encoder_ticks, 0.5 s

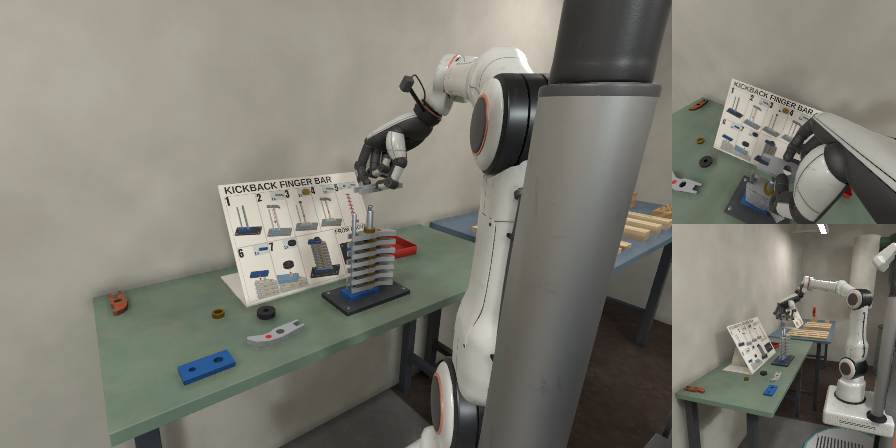R joints 39 -5 90 7 94 -63, 502 -157 270, -4 33 -94, 100 1 -4, 12, tips 24 43 154, 25 89 156, 9 64 89, -15 61 79, -31 60 72. Torso joints 275. Base. Camera -156 380 451, 79 -53 -30, -55 -84 2
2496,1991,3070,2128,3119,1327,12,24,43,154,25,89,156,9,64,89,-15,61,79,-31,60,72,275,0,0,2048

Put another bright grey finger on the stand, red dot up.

2485,1966,3126,2144,3086,1337,0,25,60,147,28,73,147,9,64,89,-15,62,79,-31,60,72,275,0,0,2048
